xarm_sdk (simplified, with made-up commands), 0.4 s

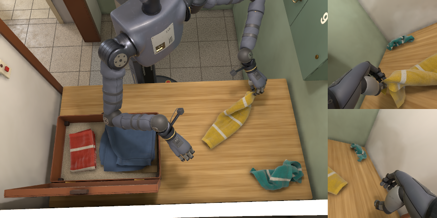R 525 -216 234, 13 11 -99, 99 6 14, 43, tips 15 18 124, 21 76 125, 4 76 125, -12 77 122, -28 79 109. L 524 283 155, 20 0 -98, -98 -1 -20, 0, tips 14 -43 124, 23 -58 126, 4 -58 127, -12 -49 122, -27 -51 110. Base. Camera 661 -430 1402, -28 21 -94, 65 76 -2
right.set_servo_cartesian([525.3, -215.6, 233.6, 172.1, -5.8, 94.3])
right.set_gripper_position(384)
right.move_thumb(15.1, 17.6, 124.5)
right.move_index(20.7, 75.9, 124.9)
right.move_middle(4.1, 76.0, 125.1)
right.move_ring(-12.4, 76.9, 121.5)
right.move_little(-27.7, 78.5, 109.1)
left.set_servo_cartesian([523.8, 283.3, 154.7, -168.7, 0.1, -89.4])
left.set_gripper_position(0)
left.move_thumb(13.6, -43.0, 123.8)
left.move_index(22.5, -57.6, 125.5)
left.move_middle(4.3, -58.4, 127.5)
left.move_ring(-12.1, -49.2, 122.0)
left.move_little(-27.2, -51.1, 109.6)
base.move(0.0, 0.0, 0.0)

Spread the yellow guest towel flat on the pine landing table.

right.set_servo_cartesian([525.3, -215.7, 233.5, 172.1, -5.8, 94.3])
right.set_gripper_position(385)
right.move_thumb(15.2, 17.3, 124.5)
right.move_index(20.6, 75.9, 124.9)
right.move_ring(-12.4, 77.0, 121.5)
right.move_little(-27.6, 78.5, 109.0)
left.set_servo_cartesian([516.4, 306.7, 113.2, -169.8, 0.2, -87.7])
left.move_thumb(21.6, -84.6, 96.3)
left.move_index(19.3, -33.0, 113.1)
left.move_middle(4.8, -40.9, 118.4)
